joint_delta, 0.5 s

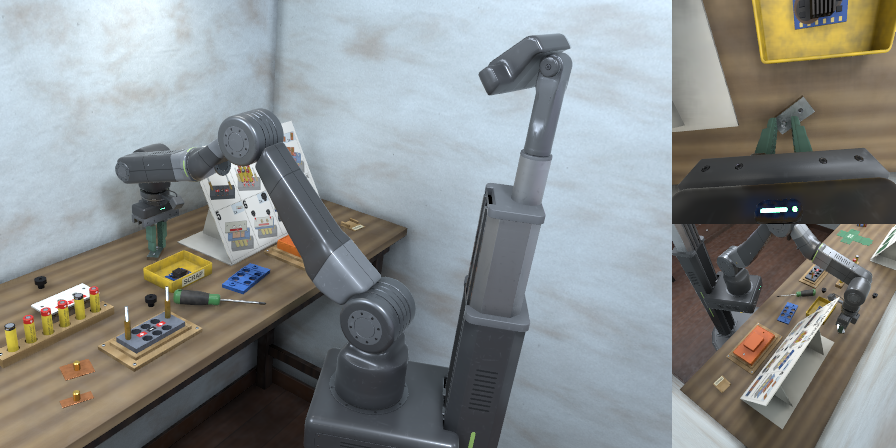R joints 20 54 52 0 74 5, 653 -282 843, 0 0 -100, 41 91 0, 20. Torso joints 342. Base. Camera 15 1059 1587, 12 -90 -41, -98 -17 8

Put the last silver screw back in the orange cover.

R500501500500500500480 B500500500
